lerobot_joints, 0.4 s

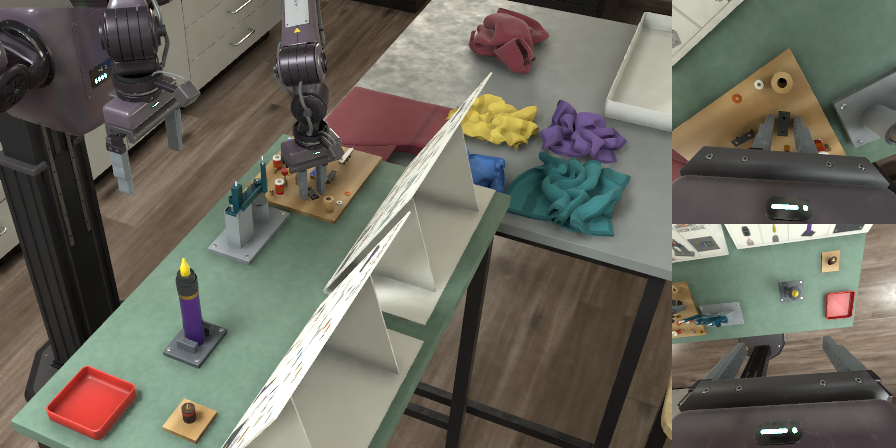R joints 164 36 -146 100 -85 51 128, 442 -289 327, 0 0 -100, 0 -100 0, 110. L joints 105 25 -118 95 -67 11 123, 493 114 22, 0 1 -100, -59 -81 -1, 27. Torso joints 749. Base. Camera 1134 -1083 1047, -34 69 -63, 90 44 0
{"right_j1.pos": 163.7, "right_j2.pos": 35.6, "right_j3.pos": -145.6, "right_j4.pos": 100.2, "right_j5.pos": -84.7, "right_j6.pos": 51.5, "right_j7.pos": 128.0, "right_grip.pos": 100, "left_j1.pos": 104.8, "left_j2.pos": 25.3, "left_j3.pos": -118.4, "left_j4.pos": 95.3, "left_j5.pos": -67.4, "left_j6.pos": 11.1, "left_j7.pos": 122.8, "left_grip.pos": 25, "t1.pos": 748.9, "forward.pos": 0.0, "left.pos": 0.0, "turn_left.pos": 0.0}

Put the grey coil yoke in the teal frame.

{"right_j1.pos": 163.7, "right_j2.pos": 35.6, "right_j3.pos": -145.6, "right_j4.pos": 100.3, "right_j5.pos": -84.7, "right_j6.pos": 51.5, "right_j7.pos": 128.0, "right_grip.pos": 100, "left_j1.pos": 104.8, "left_j2.pos": 25.3, "left_j3.pos": -118.4, "left_j4.pos": 95.2, "left_j5.pos": -67.4, "left_j6.pos": 11.1, "left_j7.pos": 122.8, "left_grip.pos": 16, "t1.pos": 749.0, "forward.pos": 0.0, "left.pos": 0.1, "turn_left.pos": 0.0}
